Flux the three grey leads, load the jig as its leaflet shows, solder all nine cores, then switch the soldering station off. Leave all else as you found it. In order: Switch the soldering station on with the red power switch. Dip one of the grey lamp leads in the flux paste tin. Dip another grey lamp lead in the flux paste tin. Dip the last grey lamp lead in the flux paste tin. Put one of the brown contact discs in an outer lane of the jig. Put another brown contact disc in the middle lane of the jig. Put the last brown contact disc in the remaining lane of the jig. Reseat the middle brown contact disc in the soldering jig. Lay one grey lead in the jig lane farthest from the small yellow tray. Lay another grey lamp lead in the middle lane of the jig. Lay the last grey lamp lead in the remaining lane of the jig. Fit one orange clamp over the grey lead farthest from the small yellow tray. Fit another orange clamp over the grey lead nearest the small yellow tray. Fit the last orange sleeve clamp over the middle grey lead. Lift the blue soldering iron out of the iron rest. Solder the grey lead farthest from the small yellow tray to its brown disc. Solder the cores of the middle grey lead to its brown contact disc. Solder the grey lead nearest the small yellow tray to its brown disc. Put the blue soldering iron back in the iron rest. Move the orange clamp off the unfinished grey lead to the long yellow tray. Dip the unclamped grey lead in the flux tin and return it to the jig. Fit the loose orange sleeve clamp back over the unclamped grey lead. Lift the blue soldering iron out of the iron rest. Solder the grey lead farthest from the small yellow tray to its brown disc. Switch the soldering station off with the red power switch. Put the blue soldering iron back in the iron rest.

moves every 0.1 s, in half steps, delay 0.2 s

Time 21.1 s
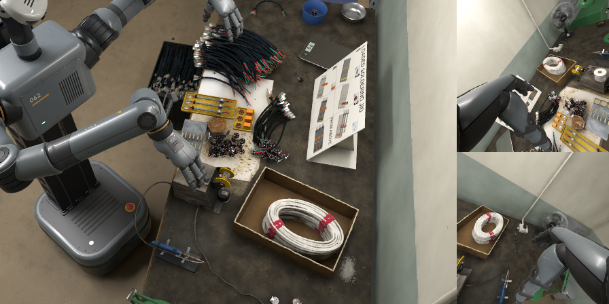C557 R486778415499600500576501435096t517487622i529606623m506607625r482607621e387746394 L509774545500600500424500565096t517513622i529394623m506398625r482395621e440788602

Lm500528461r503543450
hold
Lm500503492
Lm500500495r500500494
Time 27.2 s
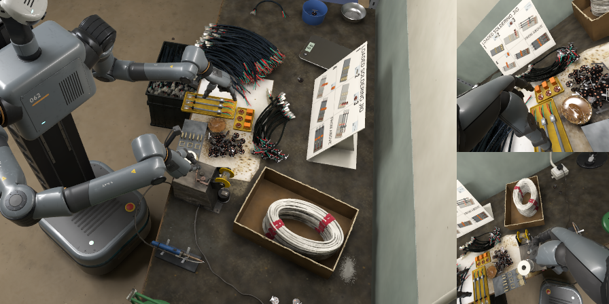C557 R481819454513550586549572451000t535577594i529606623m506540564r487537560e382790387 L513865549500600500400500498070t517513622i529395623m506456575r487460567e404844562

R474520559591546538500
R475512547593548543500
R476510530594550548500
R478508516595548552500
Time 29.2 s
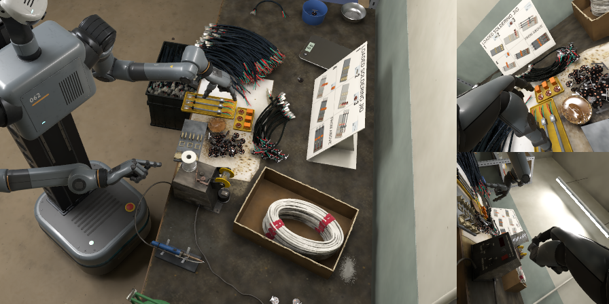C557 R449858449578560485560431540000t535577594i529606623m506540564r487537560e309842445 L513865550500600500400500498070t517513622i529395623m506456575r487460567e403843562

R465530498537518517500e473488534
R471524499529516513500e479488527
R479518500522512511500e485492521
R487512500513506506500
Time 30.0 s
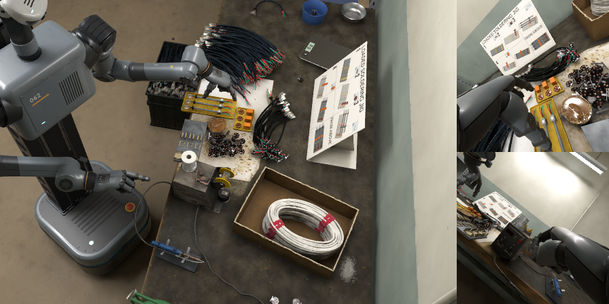C557 R438868449565576499576435499000t535577594i529606623m506540564r487537560e302839455 L513865550500600500400500498070t517513622i529395623m506456575r487460567e404844562

hold
R514512508 L500520500t500495502i499511502e494492513
R528524519 L500540500t500489502i498516500e487486528
R542534527 L500562500t500489501i499515497e486482538
R548540529499500502500 L499572502t500490500i499511491e488486526
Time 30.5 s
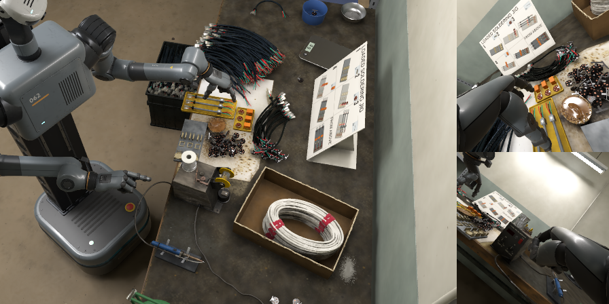C557 R440870450564576499576436499000t535577594i529606623m506540564r487537560e303839455 L513868549500600500400500498065t517510623i528401625m506456575r487460567e403843563

R540534525 L499562502t500491496i499511485e490494505
R528524517 L500542500498500499500t500488489i499511488e494502494
R514512508 L499520498t500487485i499511494e497502495
Lt500490488i499510499
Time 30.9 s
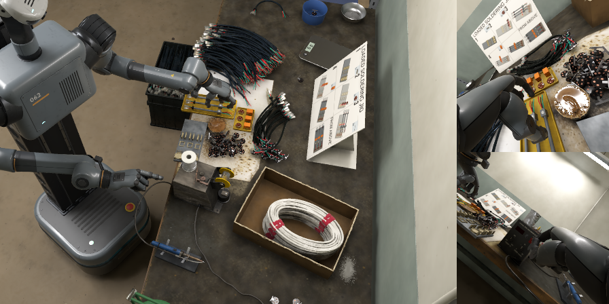C557 R449878456564577499577436499000t535577594i529606623m506540564r487537560e314843463 L513882550500600500400500498037t517493620i527422610m506456575r487460567e401841567

Lt500490494
Lt500490498i499505500
R500500500 Lt500491499i500502499
L500500500t500496498i499506497m500500499r500500499
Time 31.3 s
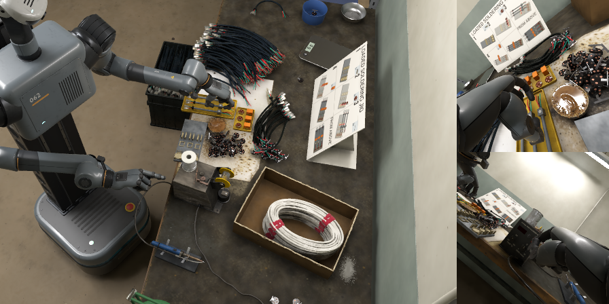C557 R450878456564577499577436499000t535577594i529606623m506540564r487537560e315844464 L513883549500600500400500498018t517479608i526432609m506456575r487460567e400841567

Lt500503500i500502500m500499500r500500501
Lt500499500m500500501r500500501
Lm500500501
R504498499 Lt500496500
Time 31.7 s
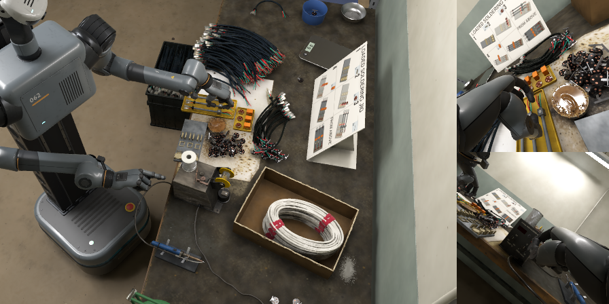C557 R450878456564577499577436499000t535577594i529606623m506540564r487537560e315844464 L513883550500600500400500498014t517477607i526436609m506456575r487460567e400841567

R509498499 Lt501495498i500506497m500500499r500500498
R511496499 Lt500498500i500500499r500500499
R511496499501502498500 Li500499501
R511496499 Li500497502r500500501
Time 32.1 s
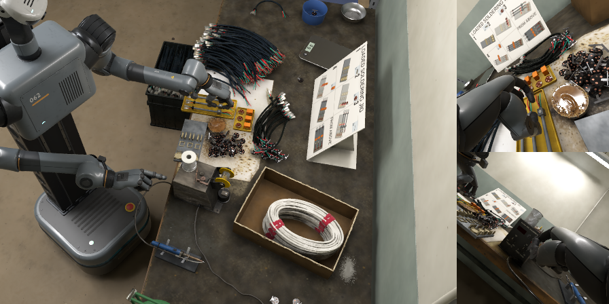C557 R451878456564577499577436499000t535577594i529606623m506540564r487537560e316844463 L513883549500600500400500498007t518471607i525438607m506456575r487460566e400841567

R511498499 Lm500500501
R509500497
R509500497
R510500495
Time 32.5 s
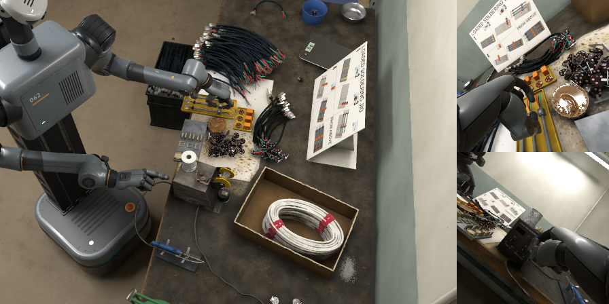C557 R454877456564576499576435498000t535577594i529606623m506540564r487537560e318845464 L513883550500600500400500498009t517472607i526436609m506456575r487460567e400841567

R509500497
R509500497
R509500497
R510500495
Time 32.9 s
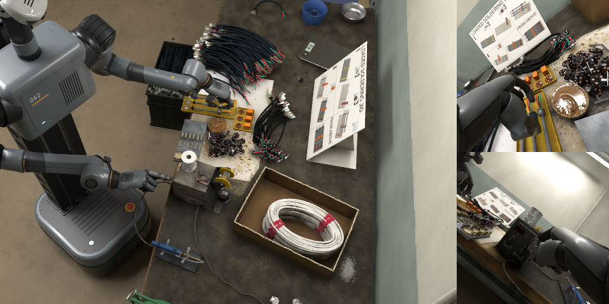C557 R456877455565576499576435498000t535577594i529606623m506540564r487537560e320845463 L513883550500600500400500498009t517472607i526436609m506456575r487460567e400841567

R509500497
R500500500
Ri501505497
Ri501505496
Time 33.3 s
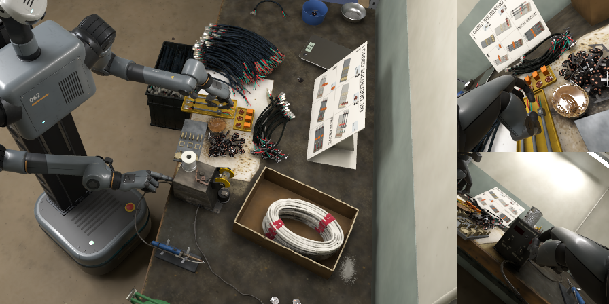C557 R457877454565576499576435499000t535577594i529605624m506540564r487537560e321846462 L513883550500600500400500498009t517472607i526436609m506456575r487460567e400841567

Ri501506496
Ri501505496
Ri500504496
Ri500501500
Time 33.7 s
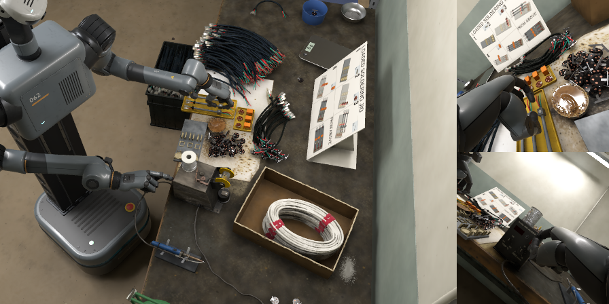C557 R457877454565576498576435498000t535577594i530610620m506540564r487537560e321846462 L513883550500600500400500498009t517472607i526436609m506456575r487460567e400841567

R505498497i500499501
R514496494i500498502
R519496493
R519500491
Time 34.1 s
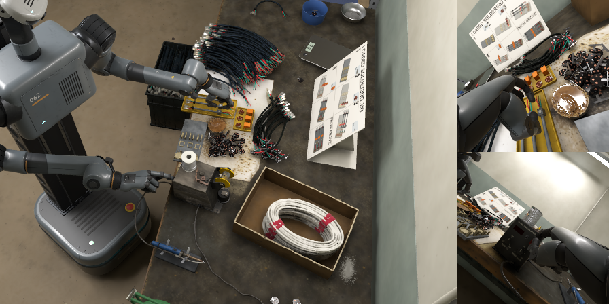C557 R458877454565576499576435498000t535577594i529609621m506540564r487537560e322846462 L513883550500600500400500498009t517472607i526436609m506456575r487460567e400841567

R519504491
R515508492
R499510498
R480510504i501507498
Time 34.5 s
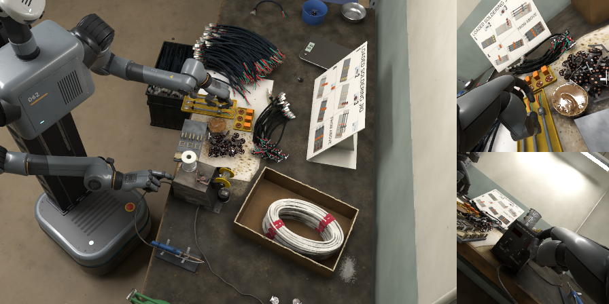C557 R459876454567575499575433500000t535577594i529604622m506540564r487537560e323847460 L512882550500600499400500498009t517472607i526436609m506456575r487460567e400841567

R470506510i501507498
R465502512
R474500509i500499500
hold
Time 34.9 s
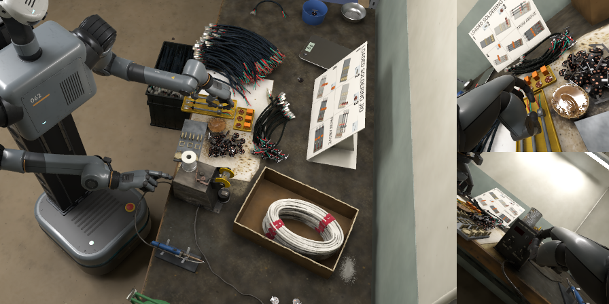C557 R454877455565576499576435499000t535577594i530613620m506540564r487537560e318845464 L513883549500600500400500498009t517472607i526436609m506456575r487460567e401841567

hold
hold
hold
R502502499
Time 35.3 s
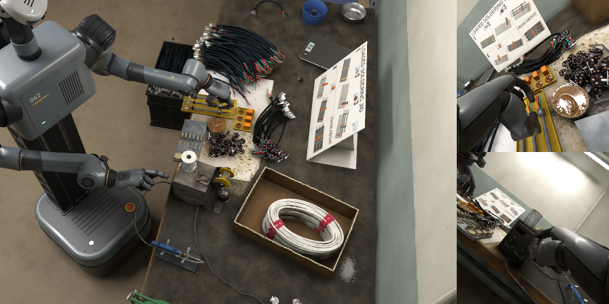C557 R452877456565576498576435498000t535577594i530610620m506540564r487537560e317844464 L513883549500600500400500498009t517472607i526436609m506456575r487460567e400841567

R505506497
R507508496501498502500
R507506496
R507504496
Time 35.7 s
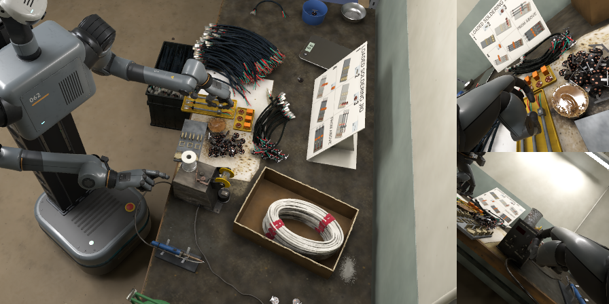C557 R453878455564577499577436498000t535577594i530610620m506540564r487537560e318845463 L513883550500600500400500498009t517472607i526436609m506456575r487460567e400841567

R509502497
R509500497
R509500497
R509500497
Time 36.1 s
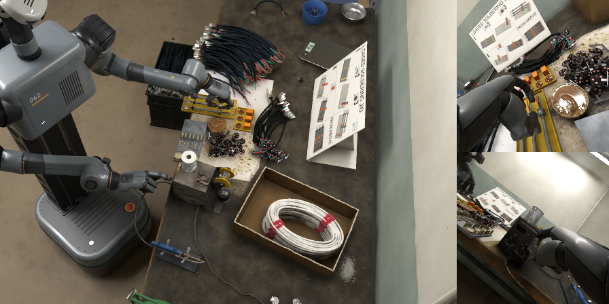C557 R455879455564577500577436499000t535577594i530610620m506540564r487537560e320846462 L513883550500600500400500498009t517472607i526436609m506456575r487460567e400841567

R509500497
R498500499
hold
hold
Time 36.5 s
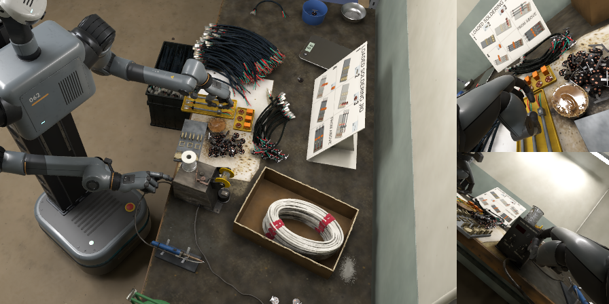C557 R456879454564577500577436499000t535577594i529609621m506540564r487537560e321846461 L512883550500600500400500498009t517472607i526436609m506456575r487460567e400841567

hold
hold
hold
R507498496i500501500
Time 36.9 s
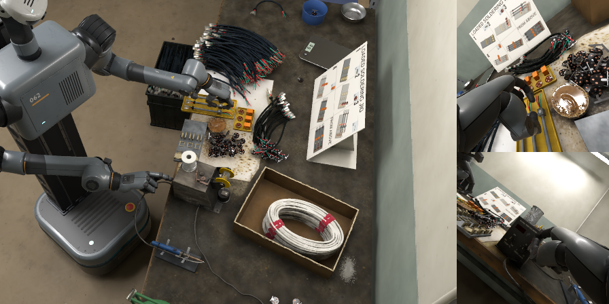C557 R456879454564577500577436499000t535577594i529609621m506540564r487537560e321846461 L513883550500600500400500498009t517472607i526436609m506456575r487460567e400841567

R516498495
R519498491
R521500492i500504498
R517504491i501506498
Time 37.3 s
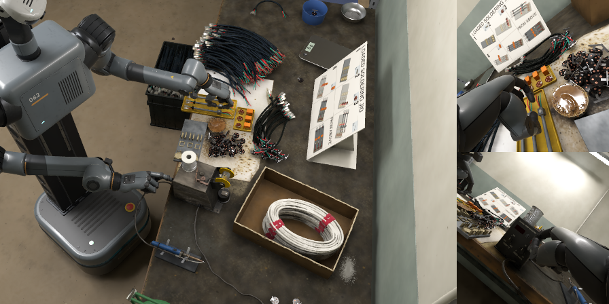C557 R457878454565576500576435499000t535577594i529606622m506540564r487537560e321846460 L512882550500600499400500498009t517472607i526436609m506456575r487460567e400841567

R512506493i501507498
R496508499
R479508506501504504500i501509497
R469504512i501508497
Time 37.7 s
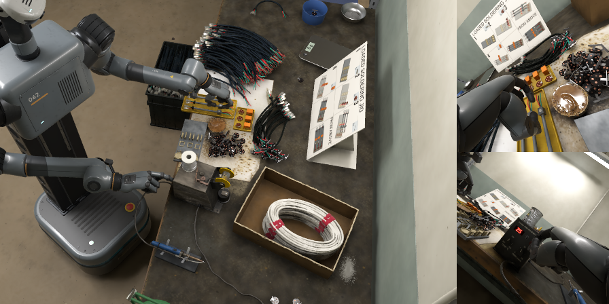C557 R457877454565576500576435500000t535577594i529604623m506540564r487537560e322846459 L512882550500600499400500498009t517472607i526436609m506456575r487460567e400841567

R467500513i500502499
R479500508i500498500
R493500502i500497501
hold
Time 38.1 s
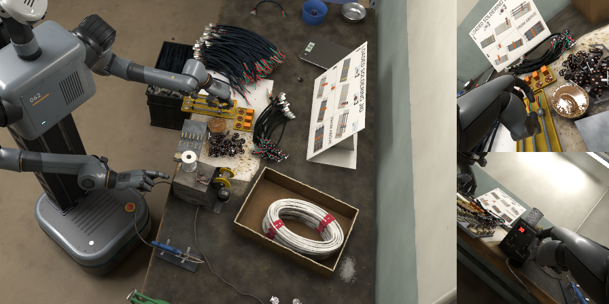C557 R451878456564577499577436499000t535577594i530612620m506540564r487537560e317844464 L513883550500600499400500498009t517472607i526436609m506456575r487460567e400841567

hold
L501518502
L501536502
L502536501
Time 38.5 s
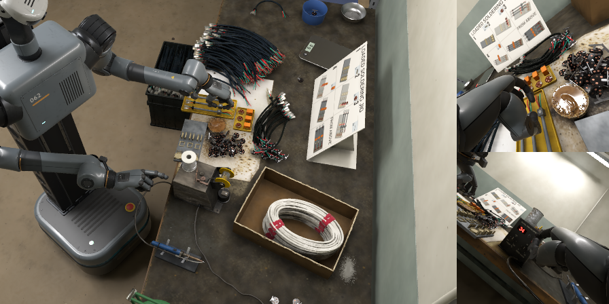C557 R452878456564577499577436499000t535577594i530610620m506540564r487537560e317844464 L513883550500600500400500498009t517472607i526436609m506456575r487460567e400841567

L502526501
L500514500
hold
hold
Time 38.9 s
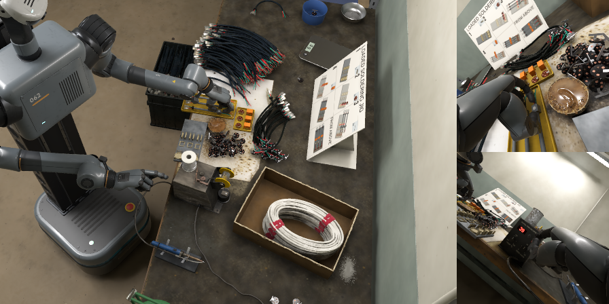C557 R451878456564577499577436499000t535577594i530610620m506540564r487537560e317844464 L513890550500600499400500498009t517472607i526436609m506456575r487460567e400841566

Lt500501501
hold
Li500499500
hold
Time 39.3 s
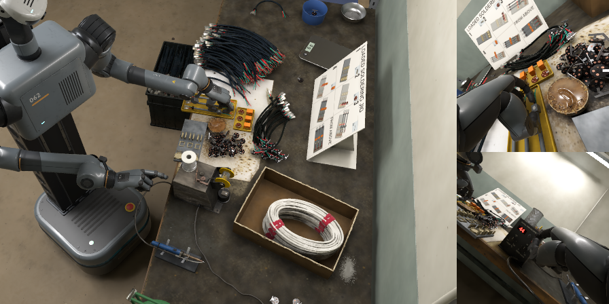C557 R451878456564577499577436499000t535577594i530610620m506540564r487537560e317844464 L513890550500600499400500498009t517472607i526436609m506456575r487460567e400841566

hold
L500502500t500496501i500505500
R499498498 L500500500
R482488484 Li500505500
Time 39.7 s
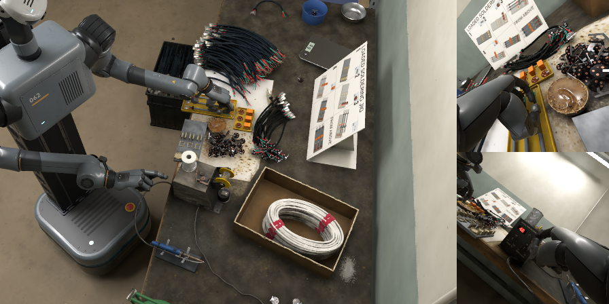C557 R451878456564577499577436499000t535577594i530610620m506540564r487537560e317844464 L513890550500600499400500498008t517471607i526436609m506456575r487460567e400841566

R464478468 L502500501i500505500
R451468447499502502500 Lt500503500i500505500
R446460431501506504500 Li500501499
R451458422502508507500 Lt500499498i500502498m500500499r500500499
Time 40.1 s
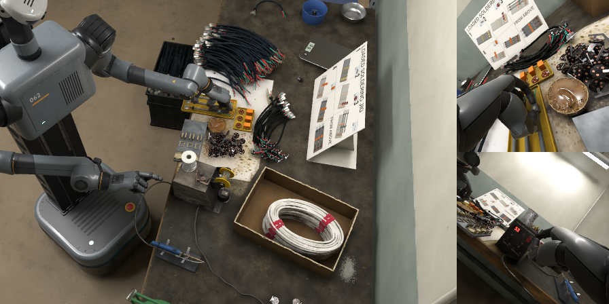C557 R445874450564577499577436498000t535577594i530610620m506540564r487537560e309842457 L513889550500600499400500498004t517469608i525442610m506456575r487460567e401841566

R459460414501510509500 Lt500497499i500502498m500500497r500500497
R469460409503514511500 Lt500496499i500503499
R475462404504518514500 L500496500i500504499m500500497r500500497
R479464404504518516500 L502484501503500505500m500500497r500500497
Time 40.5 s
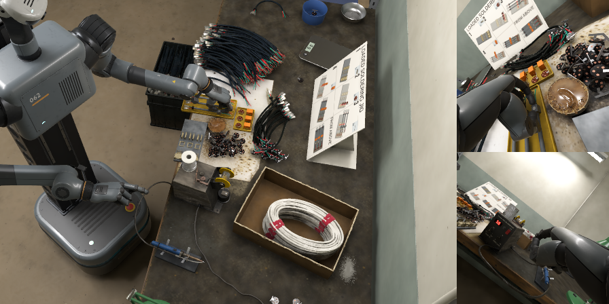C557 R435865432558581496581442491000t535577594i530610620m506540564r487537560e300837443 L513890550500600499400500498004t517470607i525442608m506456573r487460565e401841566

R481466404504518516500 L499470498503500511500t501496499i500504498m500500497
R482464402502518515500 L483462480502500515500t501495499i500505498m500500497r500499498
R480464402502518515500 L464466462501500517500t501494498m500500497r500499498
R480464402504518516500e498458424 L445480446503500511500t501493497i499506497m500500497r500499497e478498495
